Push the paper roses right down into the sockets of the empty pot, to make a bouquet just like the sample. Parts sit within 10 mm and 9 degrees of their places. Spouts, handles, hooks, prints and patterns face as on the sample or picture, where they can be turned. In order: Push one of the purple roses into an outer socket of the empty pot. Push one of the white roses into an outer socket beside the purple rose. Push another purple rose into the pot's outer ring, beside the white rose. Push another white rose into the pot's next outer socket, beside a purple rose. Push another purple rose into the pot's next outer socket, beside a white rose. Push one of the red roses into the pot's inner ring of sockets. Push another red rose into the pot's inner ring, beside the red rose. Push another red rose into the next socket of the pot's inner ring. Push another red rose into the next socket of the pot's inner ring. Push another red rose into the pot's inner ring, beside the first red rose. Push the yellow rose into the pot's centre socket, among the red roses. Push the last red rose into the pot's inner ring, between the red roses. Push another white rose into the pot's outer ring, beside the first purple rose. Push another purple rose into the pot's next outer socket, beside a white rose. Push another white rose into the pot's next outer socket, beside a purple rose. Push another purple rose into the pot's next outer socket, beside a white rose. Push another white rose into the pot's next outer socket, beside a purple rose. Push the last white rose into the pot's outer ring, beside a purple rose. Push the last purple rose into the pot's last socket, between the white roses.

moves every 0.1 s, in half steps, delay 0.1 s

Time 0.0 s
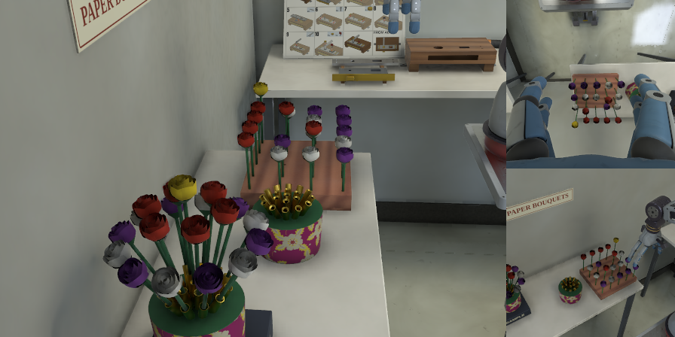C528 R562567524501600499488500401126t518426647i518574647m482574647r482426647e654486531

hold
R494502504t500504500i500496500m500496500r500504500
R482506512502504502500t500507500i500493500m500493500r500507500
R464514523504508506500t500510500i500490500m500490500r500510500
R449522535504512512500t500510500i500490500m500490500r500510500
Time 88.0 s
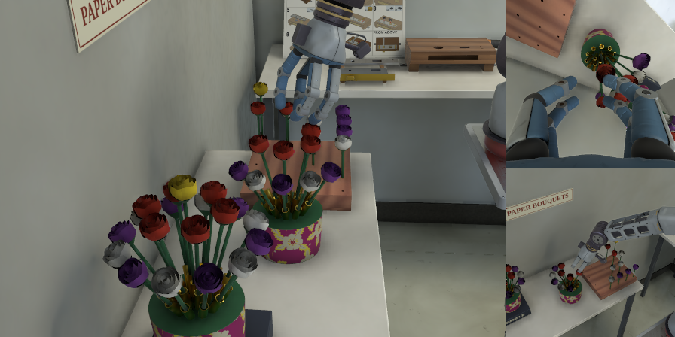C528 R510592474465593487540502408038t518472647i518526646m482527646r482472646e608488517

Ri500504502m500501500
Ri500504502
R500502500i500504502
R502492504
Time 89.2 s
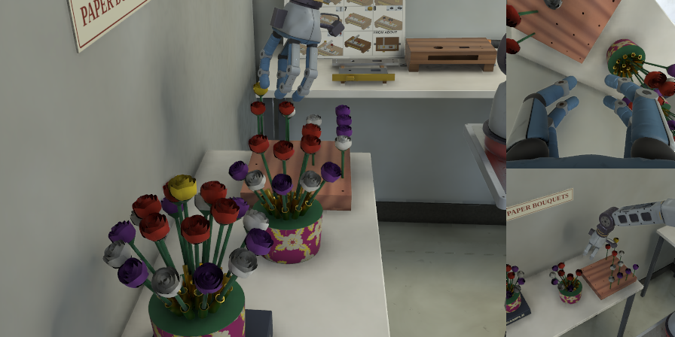C528 R503591500472595488544502410040t518472647i518529647m482528646r482472646e605488523

R464530595506494488500
R464534595506494488500
R464536595506494490500
R464542593506494490500
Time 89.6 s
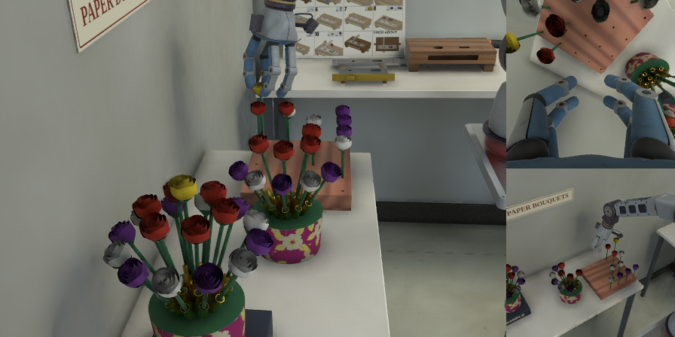C528 R496597519481598490549501413040t518472647i518528647m482528646r482472646e594492527

R468546587504496492500
R471552573504496494500
R479552554504498496500
R487550530
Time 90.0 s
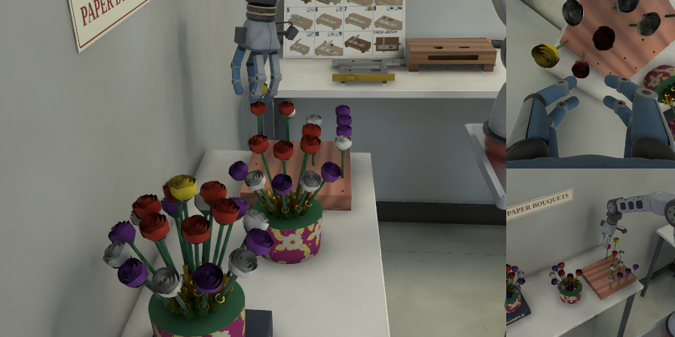C528 R490607536487599492552500414040t518472647i518528647m482528646r482472646e582497533

R496542512502500498500
R500524500
R500512498
hold
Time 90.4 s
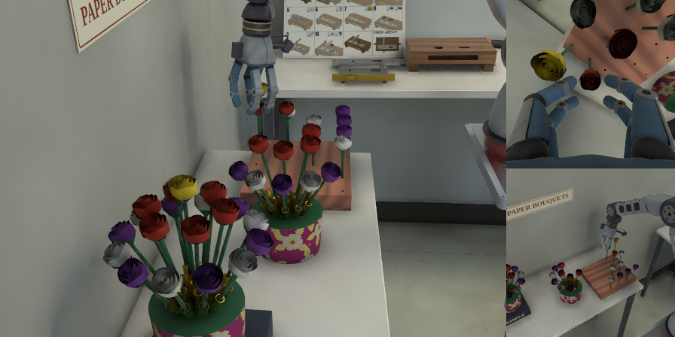C528 R489614538488599493552500414040t518472647i518528647m482528646r482472646e576501535

hold
hold
Rt500503500i500498500m500499501r500501501
R498502500t500506500i500494500m500496501r500504501
Rr500505500
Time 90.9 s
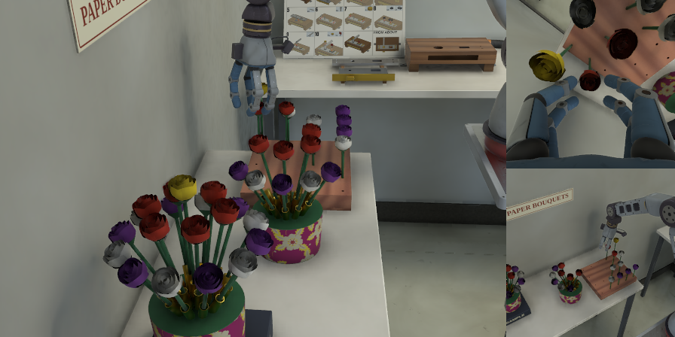C528 R489614538488599493552500414037t518474647i518528647m482528647r482473647e576501535

R500502498t500504500i500494500m500494500r500506500
Rt500503499i500496499m500496499r500504499
R500500500t501507497i500492497m500492497r500508497
R500498502t501510497i500487496m500488496r500512496
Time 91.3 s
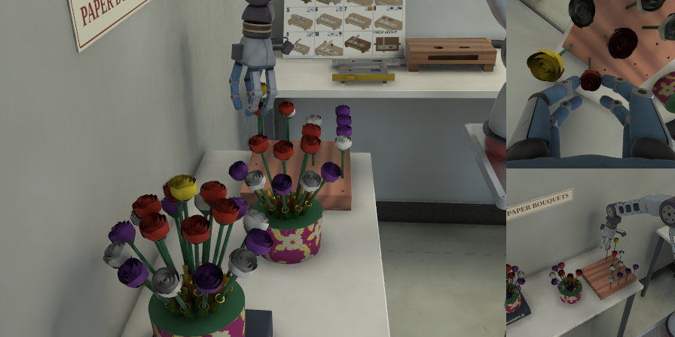C528 R489614538488599493552500414028t518478647i518523647m482522646r482479646e576501535

R500494500i500487495m500489496r500511496
R500480500t500509498i500486496m500492498r500508498
R500466498i500488497m500497500r500503500
R502442494t499506499i500491498m500503502r500497502
